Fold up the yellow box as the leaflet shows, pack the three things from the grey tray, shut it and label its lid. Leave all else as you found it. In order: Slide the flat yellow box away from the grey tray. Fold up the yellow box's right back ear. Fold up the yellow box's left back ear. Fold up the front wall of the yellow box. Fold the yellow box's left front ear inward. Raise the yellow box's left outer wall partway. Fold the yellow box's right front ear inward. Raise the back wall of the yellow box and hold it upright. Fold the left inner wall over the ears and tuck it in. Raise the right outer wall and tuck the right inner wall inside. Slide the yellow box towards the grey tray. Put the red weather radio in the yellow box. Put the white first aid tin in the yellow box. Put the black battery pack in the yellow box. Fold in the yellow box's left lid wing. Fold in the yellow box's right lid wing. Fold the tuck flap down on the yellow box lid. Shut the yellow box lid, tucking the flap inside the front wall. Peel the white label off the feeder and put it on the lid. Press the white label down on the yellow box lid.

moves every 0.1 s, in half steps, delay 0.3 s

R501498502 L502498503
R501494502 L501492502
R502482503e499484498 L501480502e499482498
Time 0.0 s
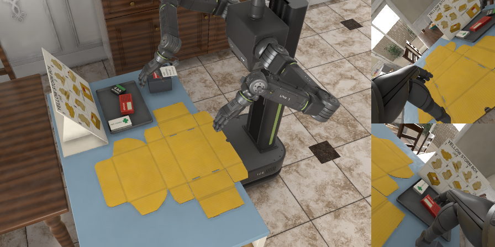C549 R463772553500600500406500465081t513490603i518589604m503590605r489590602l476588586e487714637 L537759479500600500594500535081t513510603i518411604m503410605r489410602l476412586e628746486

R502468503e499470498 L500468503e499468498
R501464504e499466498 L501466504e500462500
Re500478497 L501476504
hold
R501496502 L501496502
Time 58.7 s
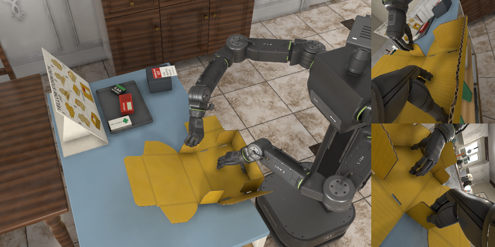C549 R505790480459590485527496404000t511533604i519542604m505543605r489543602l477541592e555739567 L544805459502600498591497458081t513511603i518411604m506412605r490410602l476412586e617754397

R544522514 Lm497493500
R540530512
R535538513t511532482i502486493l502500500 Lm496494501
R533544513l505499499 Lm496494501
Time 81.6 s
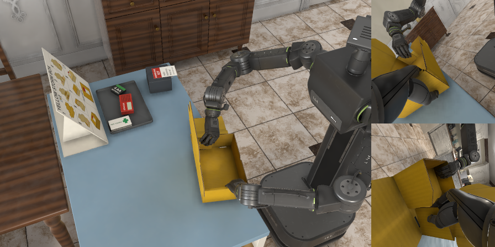C549 R520795485459590485527496404000t510534604i517545605m503542605r490540602l477540592e564766577 L546803425498600501521501402004t513463602i517448604m504446603r490444602l477433592e621748392

R499498498t500499500m501502500r500502500l500502500 L502486499t500501500i500499500m500499500r500499500
R500496500t500499499i499502499m501502499r500503500l500503500 L503484500t500501500i500498500m500498500r500498500
R504494502t500498500i499502500m501503500r500503500l500503500 L504484502t500502500i500498500m500497500r500497500l500496500
Rt500494500i500506500m500508500r500509500l500506500 L505486504t500510501i500493501m500493501r500494500l500495500
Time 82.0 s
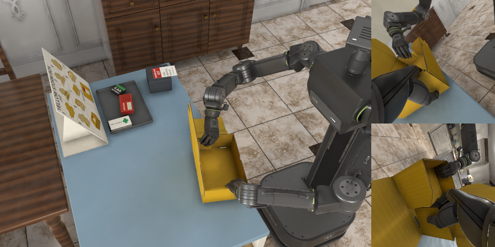C549 R520796484459590485527496404001t510532604i518546606m505544606r489541603l477540592e568776572 L546802425499600501521501402007t513465602i517446604m504444603r490443602l477433592e621748392

R504496502t501489500i500511500m499511500r500512500l499518500 L502490503t500521501i500487501m500487501r500489500l500489498
R501496502t502485500i500512500m499513500r500515500l499521500 L502492503t500525502i500481502m500483502r500485500l500487496
Rt502483500i500518500m499514500r501516500l499519501 L501492502t500521501i500484501m499485501r500487500l500489495
Rt501482500i500519500m499515500r500518500l499518500 L502492503i500491500m499492500l500494497
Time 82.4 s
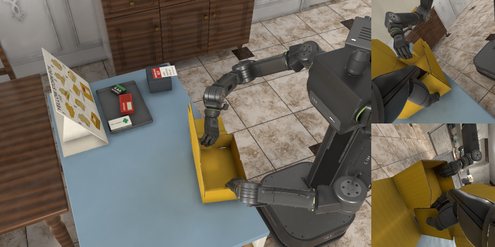C549 R520795484459590485527496404010t510528604i517550605m505549605r489547602l477545592e568776572 L547800425500600501522501402019t513471603i517441604m504439604r490438602l476427592e621747391

R503496500t501484500i501517500m499518500r500520500l501514498 L502492503t500506500i500498500m500498500l500499499
R506486501m499514500r500513500 L502482503m500501500l500501500
R518452504499502498500r500508499l501505498 L501446502
R531420511499504496500i500501500 L499410506498498501500l500501500
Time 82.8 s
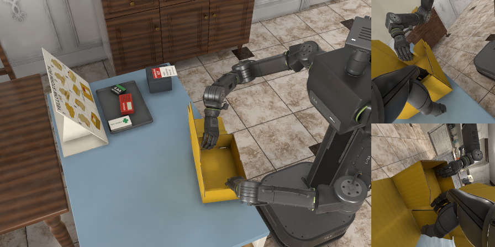C549 R520794484459590485527496404049t512508604i517572606m504567605r490568603l475572593e568776572 L546799426500600501522501402059t512495604i517424605m503423605r490424602l477417588e621746391

R540412525495514486500m500501500 L492390522497486500500l499500500
R541426539490524477500 L482398539496476498500l499501500e485446507
R535450549488530471500e515498539 L471424558495464496500l499501500e478450517
R528466552486532468500 L465454565493458498500
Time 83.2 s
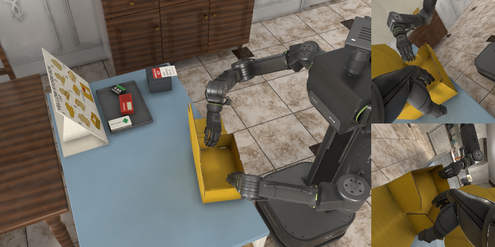C549 R523786485461591485525495403066t513500604i518578605m503578605r489579602l477578591e567774573 L546789426500600500523500403060t512497604i517424606m503424605r490424602l477421590e622743390

R525480552486532468500 L466482567493456498500
R524484550486532468500 L469502564496454498500
R524490550487532467500 L477520561496454498500l500497499
R521492550487532467500 L481536557497454500500
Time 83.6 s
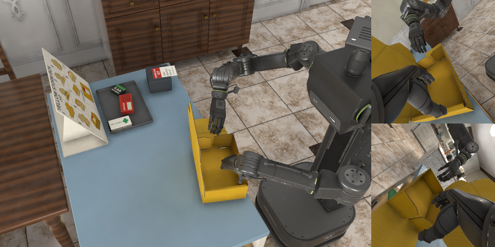C549 R529777493473595484507485401066t513500604i518578606m503578605r489579602l477578591e569772579 L541777435502600497542496409060t512497604i517424606m503424605r490424602l477425592e619734392

R521496550487532467500 L488562550498454501500e481502517
R519500551487532470500 L495588542500458500500e484512515
R519502551487532470500e527500532 L499612528501470502500e485530514
R519506551487534470500e544492554 L502618519501482502500
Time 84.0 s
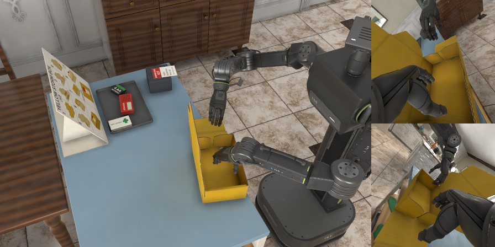C549 R533776502488597480485478404066t513500604i518578606m503578605r489579602l477578591e573772588 L536780445505600495565493424060t512497604i517424606m503424605r490424602l477423591e615732396

R519508551484534469500 L503596508
R519510551484534472500 L504562502
R520512553484532472500 L504540499
R520516553484532472500 L504528499
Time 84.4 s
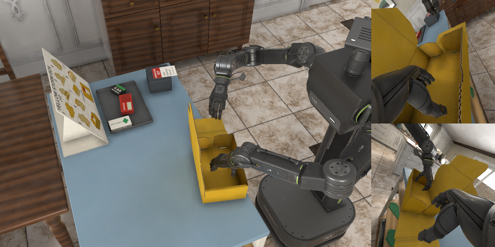C549 R536776510501596473462476411066t513500604i518578606m503578605r489579602l477578591e580772597 L535798450506600496577493437060t512497604i517424606m503424605r490424602l477423591e612735398

R520518553484534472500 L503518500
R518522552484534472500 L503514498
R518526552482534473500e569498537 Li501500500
R516530551480534475500e575520525 L502514499498500497500
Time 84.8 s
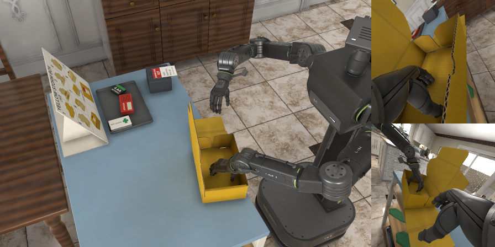C549 R539778519511592462441475423066t513500604i518578606m503578605r489579602l477578591e590768608 L536804450505600497577494437060t512497604i517425606m503425605r490424602l477423591e612739399

R516536553480534477500
R516544553480536477500 Li501499500
R516556556480538480500 Lm500498501
R514568555481538482500
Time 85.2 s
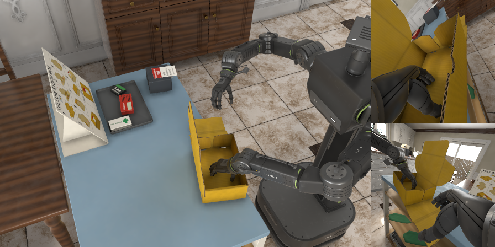C549 R542783528516585449423478440066t513500604i518578606m503578605r489579602l477578591e602767615 L535805450504600497578495437059t512497604i517425605m503425605r490424602l477423591e612740399

R513584553479538483500 Lm500497501
R511598544482534486500
R506614528487526490500 Li501498500
R503616510492516493500
